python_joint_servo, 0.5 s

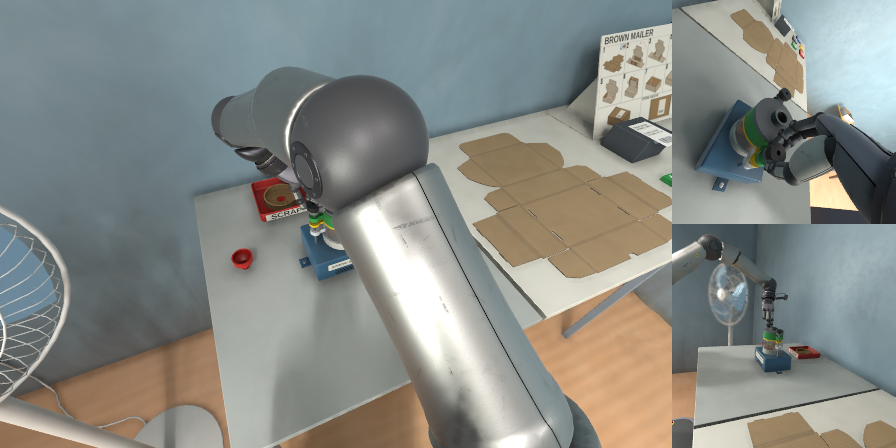R joints 135 -9 8 72 -31 -86 133, 530 -153 171, 1 -1 -100, -37 -93 0, 19, tips 12 22 104, 21 53 105, 5 54 106, -8 36 46. Torso joints 629. Base. Head -22 48. Camera 124 -31 580, 62 -26 -74, -38 -92 0
arm.servo_j([2.358, -0.149, 0.147, 1.255, -0.535, -1.495, 2.317])
arm.gripper.move(0.019)
arm.move_thumb(0.012, 0.022, 0.104)
arm.move_index(0.021, 0.053, 0.105)
arm.move_middle(0.005, 0.054, 0.106)
arm.move_ring(-0.008, 0.036, 0.046)
torso.move(0.629)
base.move(0.000, 0.000, 0.000)
head.move(-0.390, 0.832)

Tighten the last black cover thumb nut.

arm.servo_j([2.267, -0.155, 0.098, 1.091, -0.412, -1.657, 2.460])
arm.gripper.move(0.004)
arm.move_thumb(0.015, 0.040, 0.098)
arm.move_index(0.019, 0.046, 0.103)
arm.move_middle(0.005, 0.042, 0.101)
head.move(-0.388, 0.832)
